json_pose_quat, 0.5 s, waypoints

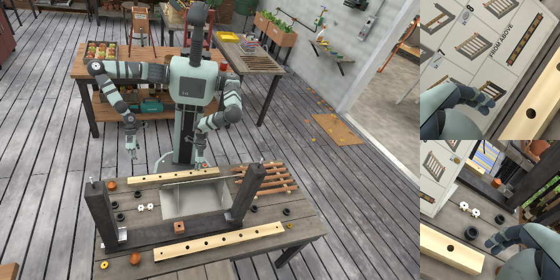R 370 -276 828, -9 20 -98, 100 -2 -9, 61, tips 13 3 105, 20 76 105, 5 76 105, -8 34 55. L 350 73 758, -20 -3 -98, -97 -12 20, 60, tips 13 -3 105, 20 -76 106, 5 -76 105, -8 -34 55. Base. Camera 1254 -4 1814, -73 10 -68, 0 99 15
{"right": {"position": [0.370, -0.276, 0.828], "rotation": [0.101, -0.714, -0.691, -0.038], "gripper": 0.061, "thumb": [0.013, 0.003, 0.105], "index": [0.020, 0.076, 0.105], "middle": [0.005, 0.076, 0.105], "ring": [-0.008, 0.034, 0.055]}, "left": {"position": [0.350, 0.073, 0.758], "rotation": [0.080, 0.744, -0.660, -0.065], "gripper": 0.060, "thumb": [0.013, -0.003, 0.105], "index": [0.020, -0.076, 0.106], "middle": [0.005, -0.076, 0.105], "ring": [-0.008, -0.034, 0.055]}, "base": [0.000, 0.000, 0.000]}

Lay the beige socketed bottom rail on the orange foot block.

{"right": {"position": [0.418, -0.194, 0.729], "rotation": [0.071, -0.617, -0.780, 0.079]}, "left": {"position": [0.357, 0.090, 0.699], "rotation": [0.087, 0.784, -0.611, -0.068]}}
